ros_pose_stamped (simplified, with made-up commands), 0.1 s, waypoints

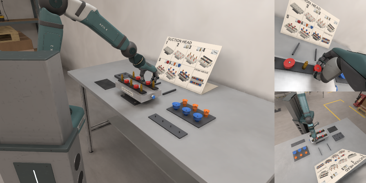R 346 -398 102, 21 6 -98, 28 -96 0, 23, tips 17 29 123, 23 67 124, 6 67 123. Base. Camera -639 -385 511, 90 4 -43, 4 -100 -1
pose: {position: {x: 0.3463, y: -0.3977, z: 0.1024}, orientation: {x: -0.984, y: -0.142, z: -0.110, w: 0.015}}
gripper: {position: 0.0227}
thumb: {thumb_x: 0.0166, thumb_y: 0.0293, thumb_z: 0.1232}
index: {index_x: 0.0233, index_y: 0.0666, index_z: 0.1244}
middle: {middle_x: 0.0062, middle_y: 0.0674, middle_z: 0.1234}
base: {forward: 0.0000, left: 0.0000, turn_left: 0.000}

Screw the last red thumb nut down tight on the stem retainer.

pose: {position: {x: 0.3476, y: -0.3979, z: 0.1020}, orientation: {x: -0.955, y: -0.298, z: 0.001, w: -0.007}}
gripper: {position: 0.0340}
thumb: {thumb_x: 0.0149, thumb_y: 0.0210, thumb_z: 0.1248}
index: {index_x: 0.0234, index_y: 0.0703, index_z: 0.1254}
middle: {middle_x: 0.0062, middle_y: 0.0702, middle_z: 0.1254}
base: {forward: 0.0000, left: 0.0000, turn_left: 0.001}
